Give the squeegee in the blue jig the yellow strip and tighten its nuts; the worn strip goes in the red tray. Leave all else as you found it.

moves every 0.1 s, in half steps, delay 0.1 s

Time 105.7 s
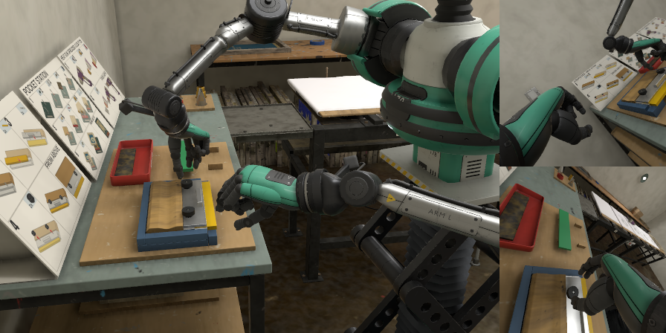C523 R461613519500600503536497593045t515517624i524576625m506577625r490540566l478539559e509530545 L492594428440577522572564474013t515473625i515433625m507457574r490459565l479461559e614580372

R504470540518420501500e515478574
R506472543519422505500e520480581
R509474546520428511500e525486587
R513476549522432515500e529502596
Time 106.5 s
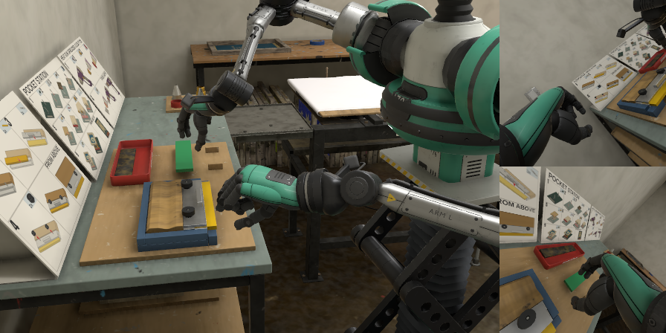C523 R463600538475594523440467572045t515517624i524577625m506577625r490540566l479539559e519526579 L492594428440577522572564474013t515473625i515433625m507457574r490459565l479461559e614580372

R513484549520446520500e587564614
R512488543517454519500e590568596
R507488532513468514500e577552571
R503492521508480509500e556532543
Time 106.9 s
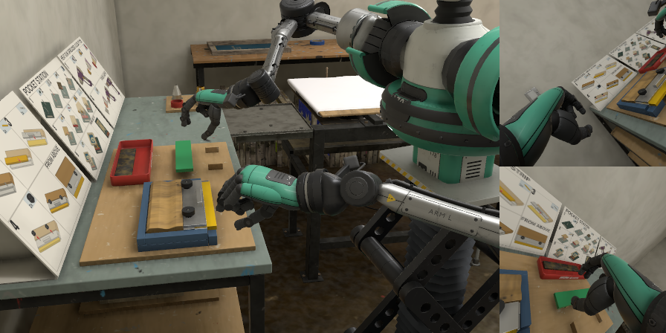C523 R465597547455587522423450540045t515517624i524577625m506577625r490540566l479539559e536538602 L492594428440577522572564474013t515473625i515433625m507457574r490459565l479461559e614580372

R500500511504490505500
hold
R500500500
hold
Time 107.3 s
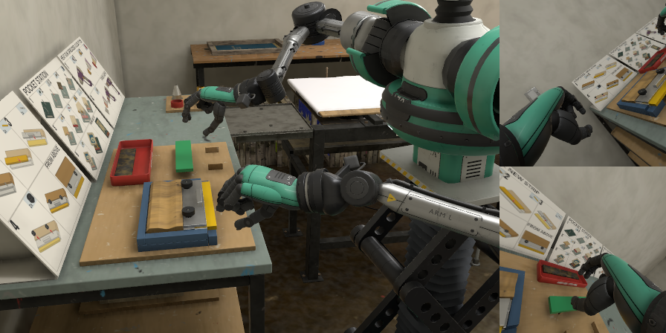C523 R465596550449584521422445531045t515517624i524577625m506577625r490540566l479539559e543543607 L492594428440577522572564474013t515473625i515433625m507457574r490459565l479461559e614580372

hold
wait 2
R498502501
hold
hold
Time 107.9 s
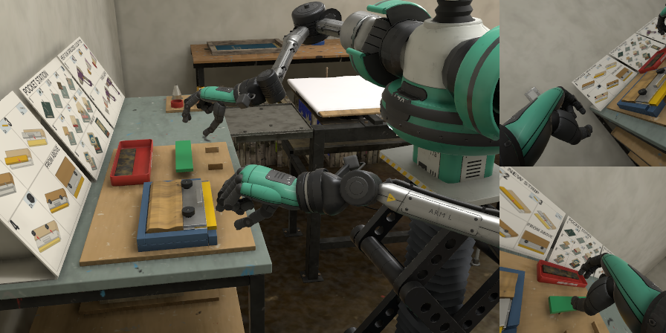C523 R465596550449584521422445531045t515517624i524577625m506577625r490540566l479539559e543543607 L492594428440577522572564474013t515473625i515433625m507457574r490459565l479461559e614580372

hold
hold
hold
hold
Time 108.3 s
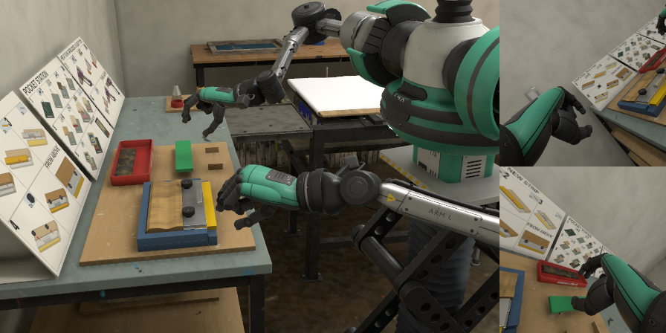C523 R465596550449584521422445531045t515517624i524577625m506577625r490540566l479539559e543543607 L492594428440577522572564474013t515473625i515433625m507457574r490459565l479461559e614580372

hold
hold
hold
hold
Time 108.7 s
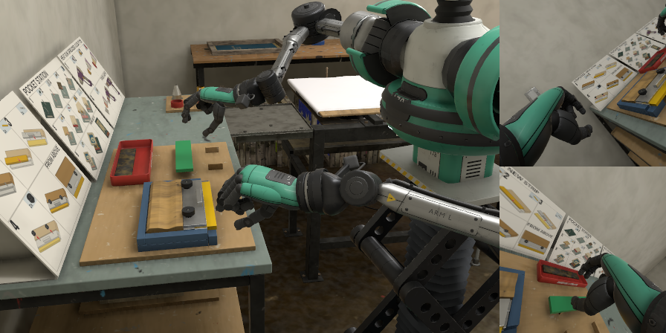C523 R465596550449584521422445531045t515517624i524577625m506577625r490540566l479539559e543543607 L492594428440577522572564474013t515473625i515433625m507457574r490459565l479461559e614580372

done
